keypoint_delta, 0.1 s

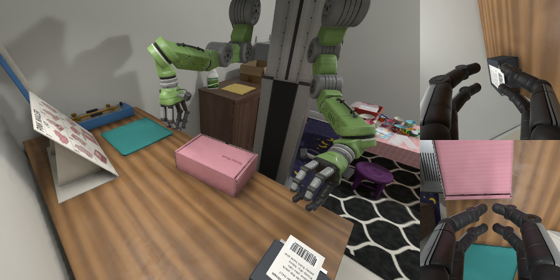R -124 341 636, 9 99 -4, -58 2 -81, 6, tips 19 -11 146, 18 11 147, -18 11 146, -18 -11 147. L 226 372 320, -75 35 -56, 35 93 11, 29, tips 19 23 147, 18 -22 147, -18 -22 147, -18 22 146. Base. Camera 1287, 0 54 84, 100 1 0

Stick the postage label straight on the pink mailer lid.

R500500500503500504498500496t500500500i500500500m500500500r500500500 L521524496507491481516480475t500500500i500500500m500500500r500500500 B500500500
